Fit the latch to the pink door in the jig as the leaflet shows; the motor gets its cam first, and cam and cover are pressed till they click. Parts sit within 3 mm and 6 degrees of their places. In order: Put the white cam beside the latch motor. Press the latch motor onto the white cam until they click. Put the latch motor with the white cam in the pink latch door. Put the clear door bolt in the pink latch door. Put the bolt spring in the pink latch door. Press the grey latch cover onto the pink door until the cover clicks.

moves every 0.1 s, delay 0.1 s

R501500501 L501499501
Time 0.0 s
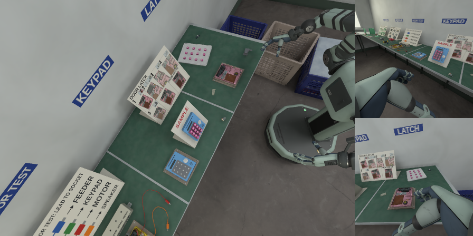C566 R595729431447560440435517574080t513490603i518589604m503590605r489590602e662663394 L603726288466565568585489552081t513510603i518411604m503411605r489410602e683723233

Rm500499500
Ri498500500m500484499r500491501
Ri496500500m500463488r500464495
Ri496500500m501453468r502446473
Ri497500500m502464463r502456456
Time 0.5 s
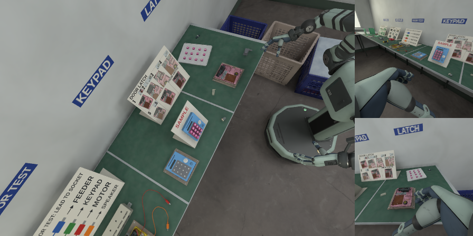C566 R595729431447560440435517574073t513490603i515589604m503562599r489566601e662663394 L603726288466565568585489552081t513510603i518411604m503411605r489410602e683723233

Rm501484473r502480460
Rm501496488
Rm500499494
Rm500500496r500500498
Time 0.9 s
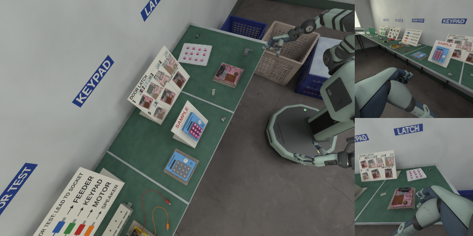C566 R595729431447560440435517574061t513490603i513589604m505537566r491534557e662663393 L603726288466565568585489552081t513510603i518411604m503411605r489410602e683723233

R495500505503498501500t500503501i500497501m500500497r500500499e491502502 L496498497496501501500
R487501512509495501500t500507501i500493501e478505504 L488496491490502503500
R477503519516493502500t500509499i500490498e470507509 L478493485485504505500
R469504524520491503500t500511494i500490493e469507514 L471491480480505507500e487487503
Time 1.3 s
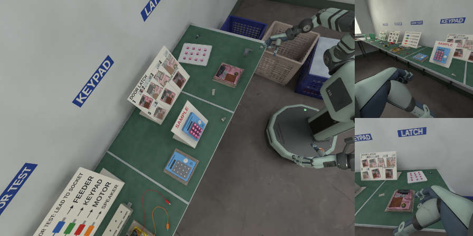C566 R591729434449565444431509572053t513494604i513583605m505537562r491534556e657664394 L599725285466570563586497551081t513510603i518411604m503411605r489410602e682722233

R466505526523489503500t500511489i500491489 L473491481478506508500
R466505527524489503500t500511488i500491489 L480494487477506508500
R472505523523489504500t500510491i500491493 L488494492477506508500
R481507517523489504500t501510496i501490497 L492496495477506507500
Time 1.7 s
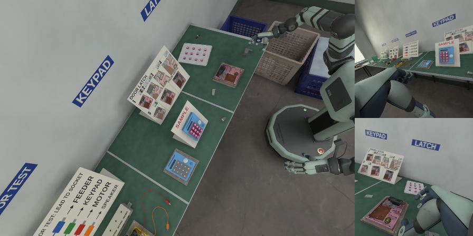C566 R576732446454580461421483558032t513509593i513570593m505537562r491534556e645667401 L588722276463584540590521539081t513510603i518411604m503411605r489410602e677716235

R490510512523489503500t501509498i501490499 L494497496477507506500
R495510508523488503500t501510500i501490500 L495498496477507506500
R498511506523487503500t501508500i501495500 L495498496477508505500
R500512505522487503500t500504500i500499500 L496498497477508504500
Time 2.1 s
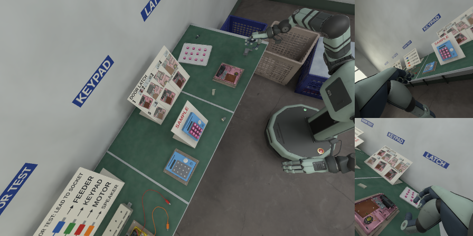C566 R571736451455588482413462533015t514520591i514558592m505537562r491534556e638670406 L585722273458590514590539518081t513510603i518411604m503411605r489410602e675714235

R499512506522486502500t500500499i501494498m500500499r500500499 L494498496478508504500
R496511508521485502500t499495500i500498500m501500500 L491497493478509504500
R490511512521484501500t500499500m500500501 L490497492480507503500
R484511516520484501500t500502500i500499500m500500501 L491498494485505502500
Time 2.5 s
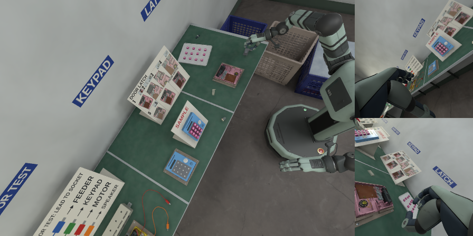C566 R569742454454589501411454500012t514520591i515554591m506537562r491534555e635672412 L581721269454588489589546492081t513510603i518411604m503411605r489410602e674713236

R481511519520483501500t501509497i501492497m500500498r500500499e488512529 L495498496491503501500
R481511520520483500500t500501500i500501500m500500499r500500501e492512532 L499498499
R482511520519483500500t500501500i500500501r500500501e495511533
R481511519519482500500t500498501i499504501m500500501e493515530
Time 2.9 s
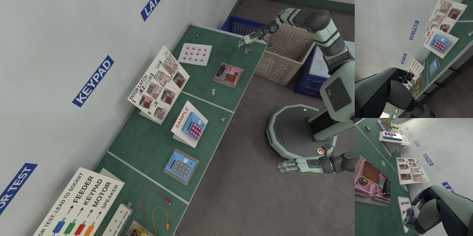C566 R560747463451586515416459464007t514525590i515552591m505537561r491534555e630677424 L579720268452586481588545484081t513510603i518411604m503411605r489410602e673712236

R483509516517485500500
R488507512512489500500
R494503506507494500500i500501500
R499500502503498500500
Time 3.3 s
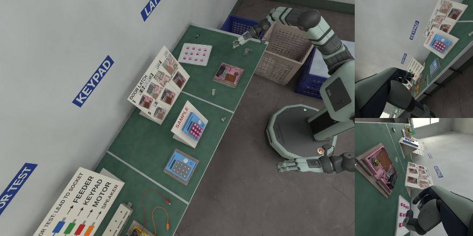C566 R553751469447582523426470439009t514524590i515554591m505537562r491534556e627683434 L579720268452586481588545484081t513510603i518411604m503411605r489410602e673712236

R501499500
hold
hold
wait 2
R502499500
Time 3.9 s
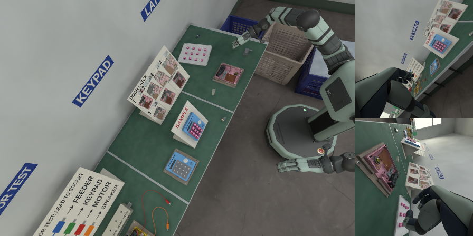C566 R553751469447581524427471439009t514524590i515555591m505537562r491534556e626684434 L579720268452586481588545484081t513510603i518411604m503411605r489410602e674712236

L502499501
hold
hold
L501499500
B502498500
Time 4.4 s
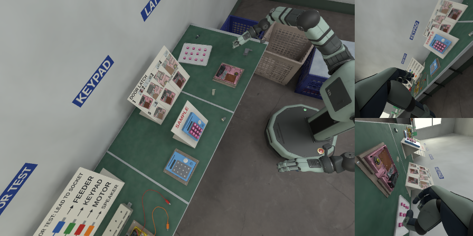C566 R553751469447581524427471439009t514524590i515555591m505537562r491534556e626684434 L580720268452586481588545484081t513510603i518411604m503411605r489410602e674712236

B506492500
R500500501 B512483500
B519474500
B525467500
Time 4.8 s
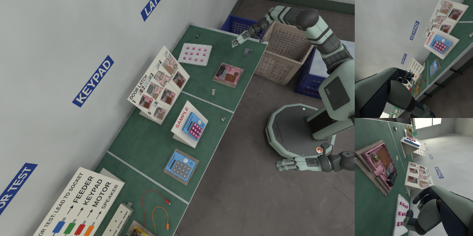C566 R551750472447581524427471438009t514524590i515555591m505537562r491534556e623684437 L577720270452586482588545484081t513510603i518411604m503411605r489410602e671712239

B530461501
B534456501
B537452501
B539449500
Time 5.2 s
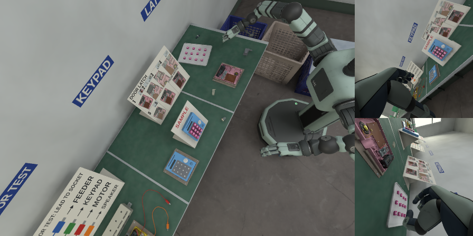C566 R537750488447581524427471438009t514524590i515555591m505537562r491534556e610684453 L563720287452586481588545484081t513510603i518411604m503411605r489410602e657712255

B540447500
B540446501
B539448501
B537451500
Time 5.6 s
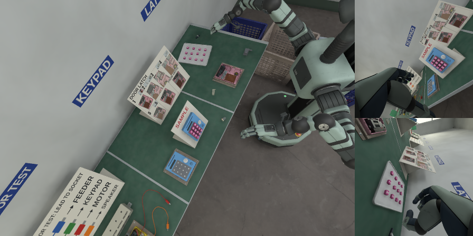C566 R518751510447581524427471438009t514524590i515555591m505537562r491534556e591684475 L545720309453586481588545484081t513510603i518411604m503411605r489410602e639712277

B534455500
B530459501
B526466501
B521473500
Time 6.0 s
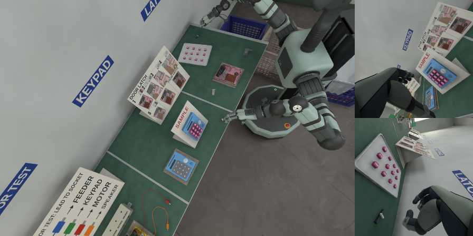C566 R501751529447581524427471438009t514524590i515555591m505537562r491534556e575684494 L528720328453586481588545484081t513510603i518411604m503411605r489410602e623712296

B515480500
B508489500
hold
hold
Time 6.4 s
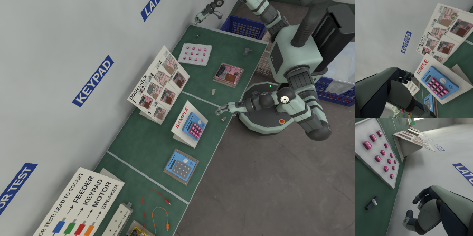C566 R493751538447582523427471438009t514524590i515555591m505537562r491534556e567684503 L521720337453586481588545484081t513510603i518411604m503411605r489410602e616712305

hold
hold
hold
hold
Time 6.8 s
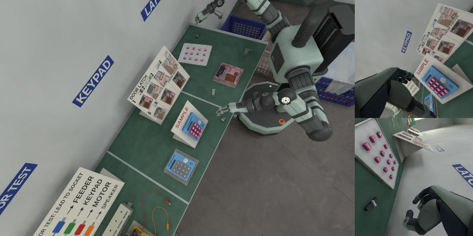C566 R494750537447581524427471438009t514524590i515555591m505537562r491534556e567684503 L522720336452586481588545484081t513510603i518411604m503411605r489410602e616712305

hold
hold
R500505500498498494500
R498513501495497487500
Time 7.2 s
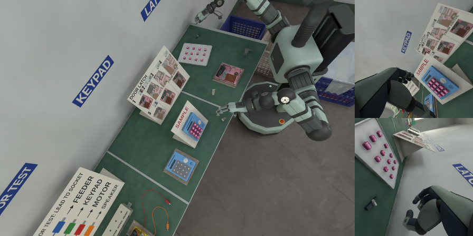C566 R494750538447581524427471438009t514524590i515555591m505537562r491534556e567684503 L521720336452586481588545484081t513510603i518411604m503411605r489410602e616712305

R497520501492496481500
R497523502491494477500e496523529
R497524501491493475500e499531539
R497523502491494476500e501541543
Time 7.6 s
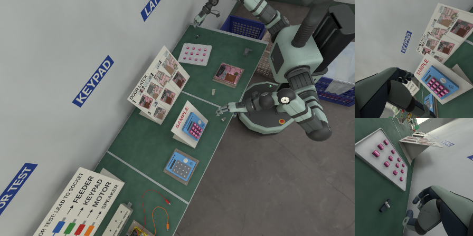C566 R493759537470595512425484435009t514524590i515555591m505537562r491534556e565691510 L521720336452586481588545484081t513510603i518411604m503411605r489410602e616712305

R498518502493496481500
R499511503496498487500
R501505501498499494500
hold
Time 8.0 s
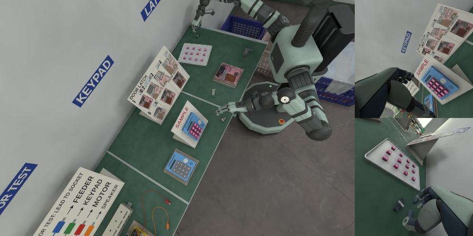C566 R492768538499600501427499431009t514524590i515555591m505537562r491534556e564708526 L521720336452586481588545484081t513510603i518411604m503411605r489410602e616712305

hold
hold
R501499500
hold
hold
